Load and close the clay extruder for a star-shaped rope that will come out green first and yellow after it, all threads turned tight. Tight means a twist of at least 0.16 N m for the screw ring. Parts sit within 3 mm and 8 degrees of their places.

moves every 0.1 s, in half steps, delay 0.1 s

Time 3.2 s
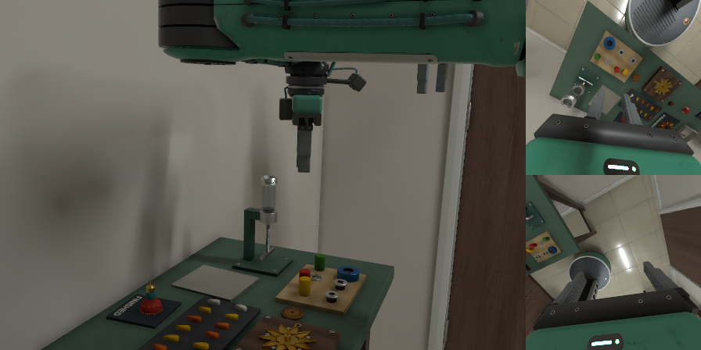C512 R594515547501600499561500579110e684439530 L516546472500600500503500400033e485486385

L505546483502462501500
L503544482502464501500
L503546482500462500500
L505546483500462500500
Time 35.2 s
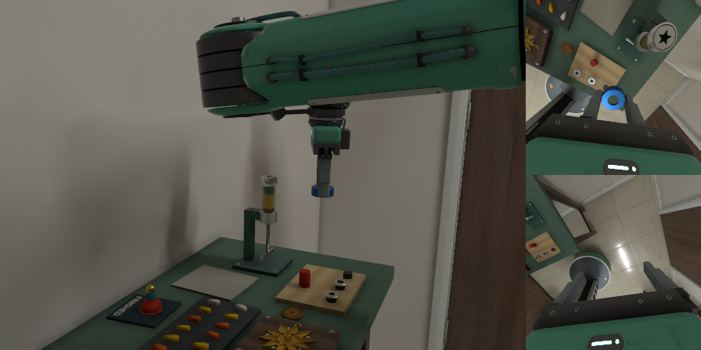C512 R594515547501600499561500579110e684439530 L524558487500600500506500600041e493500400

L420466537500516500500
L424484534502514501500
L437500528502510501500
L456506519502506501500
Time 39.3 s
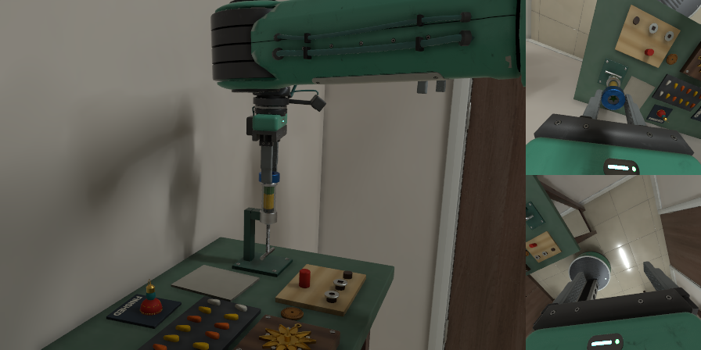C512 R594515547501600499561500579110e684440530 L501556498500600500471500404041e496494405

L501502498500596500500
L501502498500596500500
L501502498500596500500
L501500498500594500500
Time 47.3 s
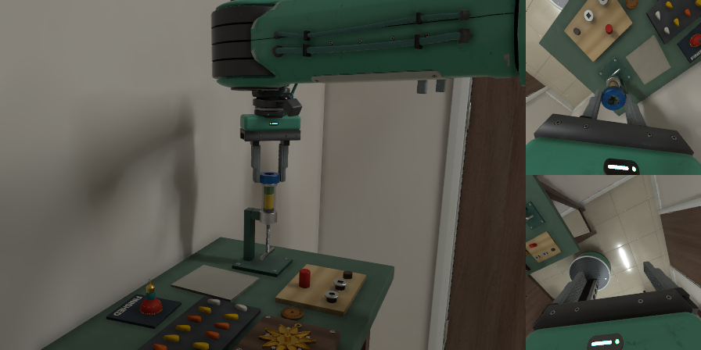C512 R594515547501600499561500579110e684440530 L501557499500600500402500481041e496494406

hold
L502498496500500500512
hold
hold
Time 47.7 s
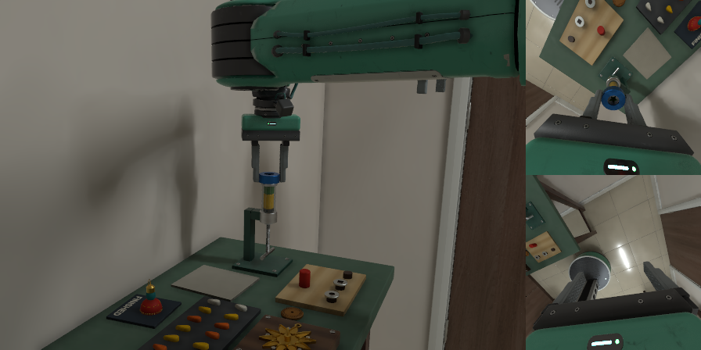C512 R594515547501600499561500579110e684440530 L501557499500600500400500491050e496494406

L499498497
L499498497500498500500
L501498498500466500500
L502498496500422500500
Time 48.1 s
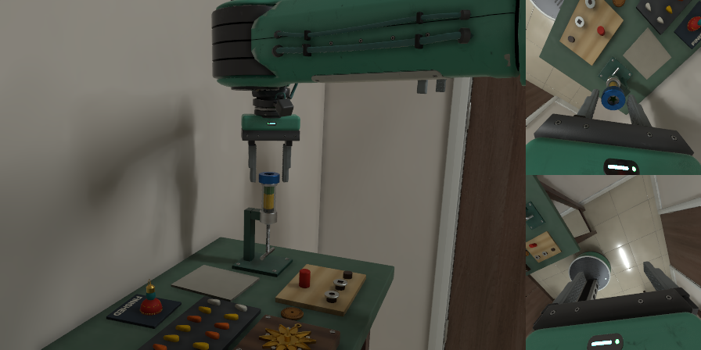C512 R594515547501600499561500579110e684440530 L501557499500600500400500490053e496494406

L500498496502394501500
L500496496502388501500
L501496498500388500500
L501498498500388500500
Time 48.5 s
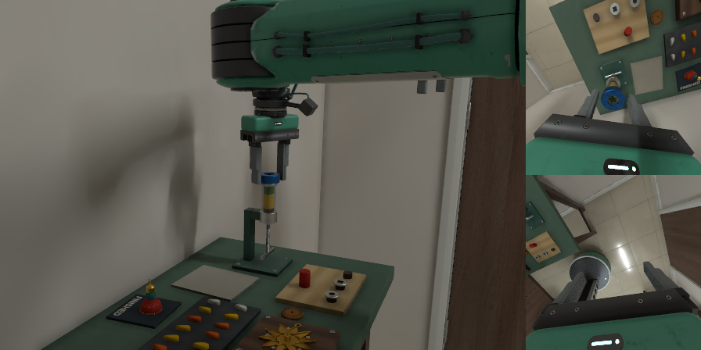C512 R594515547501600499561500579110e684440530 L501557498500600500429500430053e496494405

L502498496500386500500
L500498496500386500500
L500498496500388500500
L501498498502388501500
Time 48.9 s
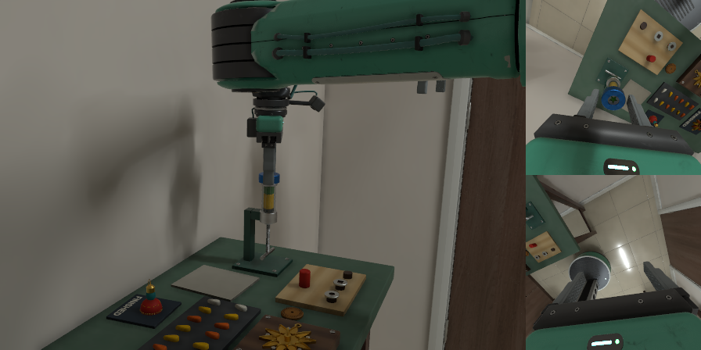C512 R594515547501600499561500579110e684440530 L501557499500600500505500400053e496494406

L501498498501388503500
L502498496500388500500
L502498496500386500500
L500498496500386500500
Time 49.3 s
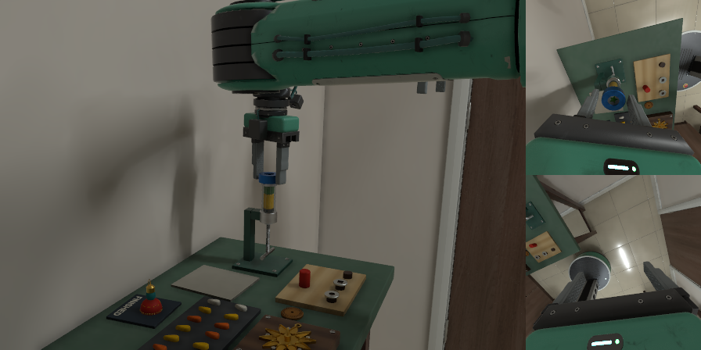C512 R594515547501600499561500579110e684440530 L501557499500600500577500436053e496495406

L500498496500388500500
L500498496502386501500
L501498498502388501500
L501498498500388500500
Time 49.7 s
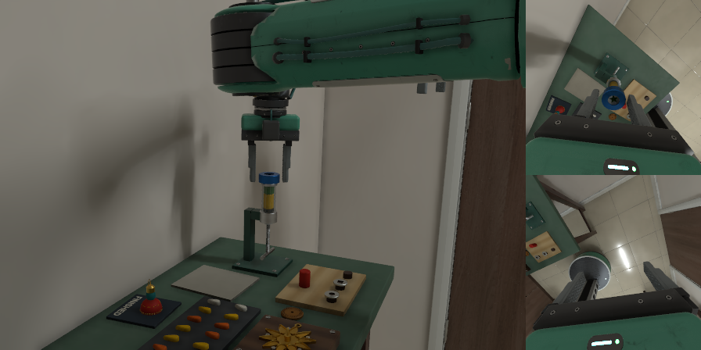C512 R594515547501600499561500579110e684440530 L501557498500600500599500514053e496495405

L502498496500388500500
L502498496500388500500
L501498498500386500500
L501498498500386500500
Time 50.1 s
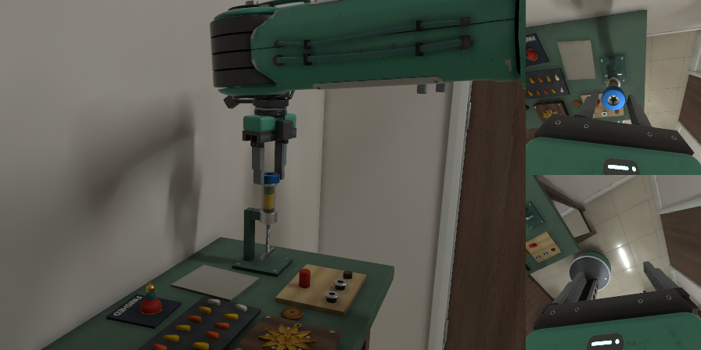C512 R594515547501600499561500579110e684440530 L501557498500600500556500583053e496496405

L502498496500386500500
L500498496499388502500
L500498496499386502500
L501498498500386500500
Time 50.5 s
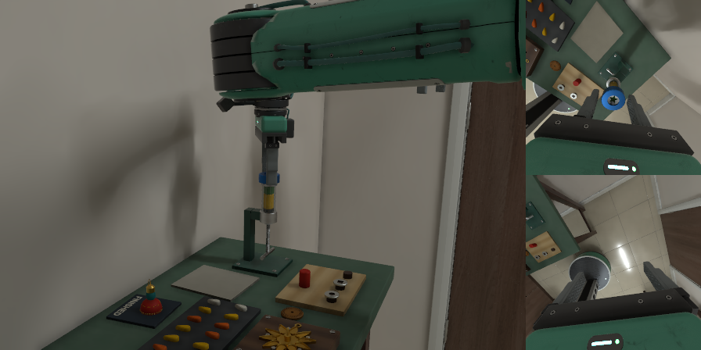C512 R594515547501600499561500579110e684440530 L501557498500600500476500597053e496497405

L501498498502386501500
L502498496502388501500e504516506
L500498496500420500500
L502498496500466500500
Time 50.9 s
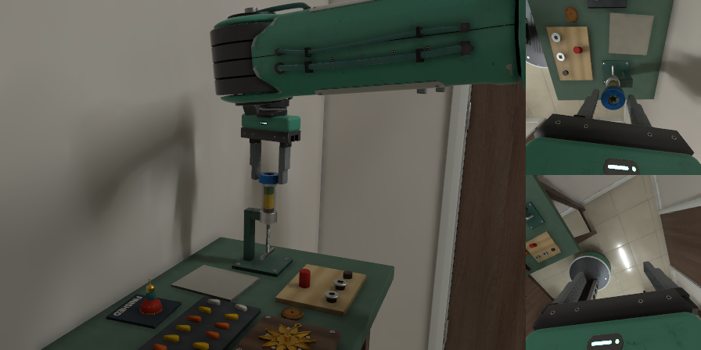C512 R594515547501600499561500579110e684440530 L501557499499600500412499547053e496499405

hold
hold
L500498496500500500484
hold
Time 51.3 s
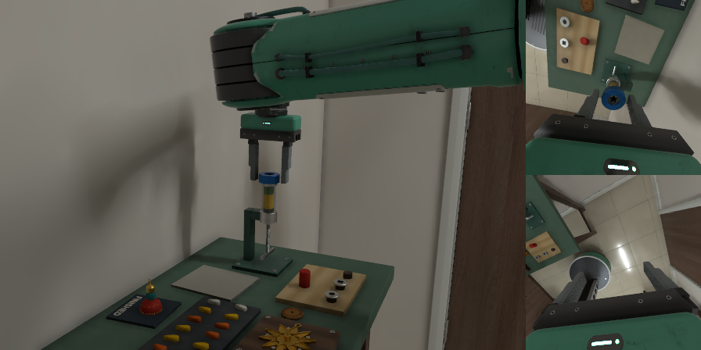C512 R594515547501600499561500579110e684440530 L501557499499600500406500533053e496499405

hold
hold
L501498498500502500500
L501498498500534500495
L501498498501578498500
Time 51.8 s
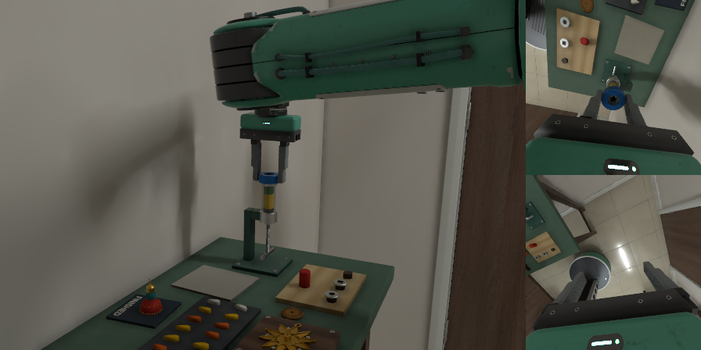C512 R594515547501600499561500579110e684440530 L501557498500600500406500533041e496499405

L501498498501604498500
L501498498500614500500
L502498496500614500500
L501498498500614500500
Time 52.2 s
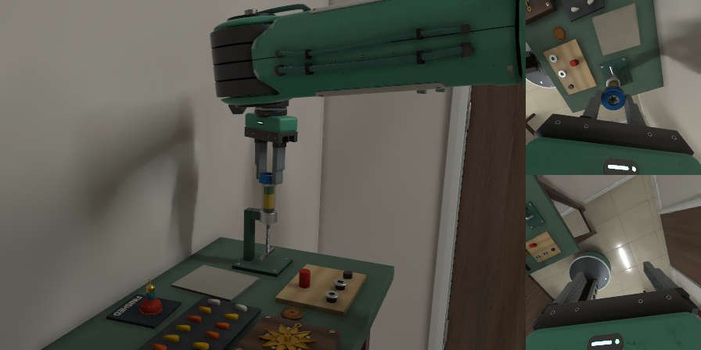C512 R594515547501600499561500579110e684440530 L501557498500600500448500585041e496498405

L501498498500612500500
L501498498500614500500
L501498498500614500500
L501498498500614500500
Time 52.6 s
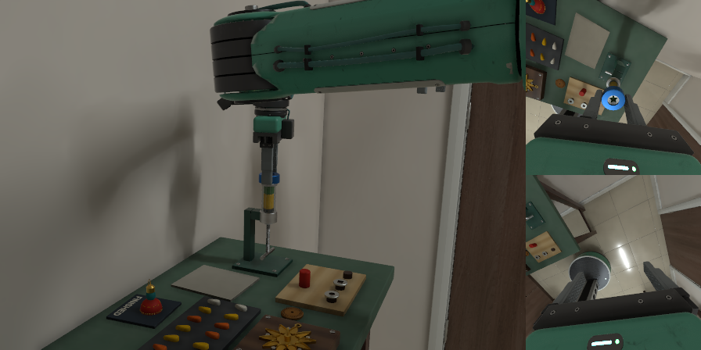C512 R594515547501600499561500579110e684440530 L501557498500600500528500596041e496497405

L501498498500614500500
L501498498500612500500
L501498498500590500500
L501498498500560500500
